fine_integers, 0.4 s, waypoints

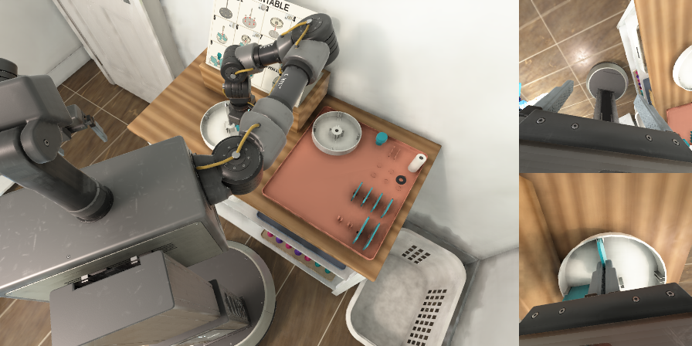R 410 -358 85, 0 0 -100, -68 73 0, 3. L 371 110 312, 0 0 -100, 0 -100 0, 110. Base. Camera -242 -226 1003, 44 -11 -89, -35 -93 -6
41003,-35803,8508,11549,-29199,29,271,37116,10995,31192,31415,18,2,11000,0,0,0

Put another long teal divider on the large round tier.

41011,-35819,8496,11547,-29199,22,2571,37108,10974,31196,31414,18,4,11000,15,-16,0
